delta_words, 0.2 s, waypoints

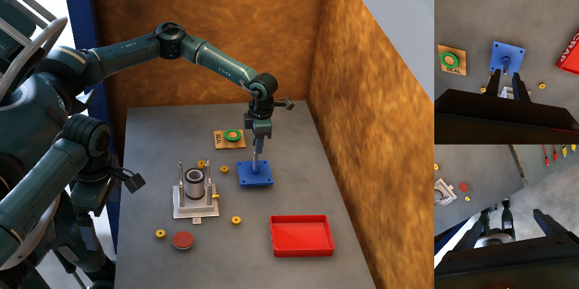R -205 739 627, 0 100 0, -17 0 -98, 110. L 133 968 1106, -1 100 1, 10 1 -99, 26. Base. Camera 1105, 1 66 75, 100 -2 0

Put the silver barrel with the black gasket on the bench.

L left 5 up 16 near 3 close 26 B500500500
